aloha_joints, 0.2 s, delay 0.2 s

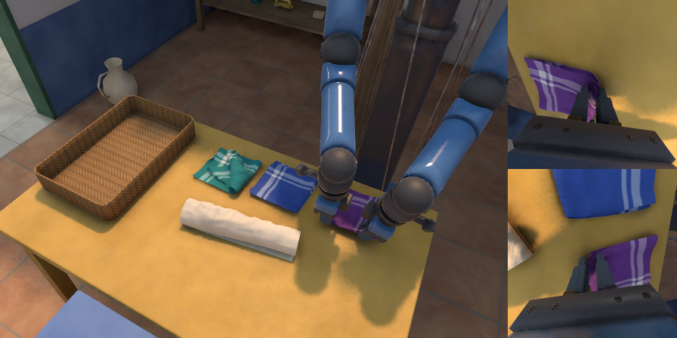R joints -22 24 57 4 -91 -69, 496 -34 28, -19 0 -98, -98 0 19, 19. L joints -12 19 64 16 -90 -78, 495 68 27, -18 -24 -95, 98 1 -19, 19. Torso joints 763. Base. Camera 1108 68 810, -61 -32 -72, -48 88 2
[-0.202, 0.335, 1.109, 0.280, -1.578, -1.356, 0.20, -0.379, 0.427, 0.992, 0.066, -1.594, -1.200, 0.20, 0.763, 0.000, 0.000, 0.000]

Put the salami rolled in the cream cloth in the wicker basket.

[-0.201, 0.346, 1.108, 0.280, -1.587, -1.355, 0.20, -0.377, 0.437, 0.992, 0.066, -1.603, -1.201, 0.20, 0.763, 0.000, 0.000, 0.000]
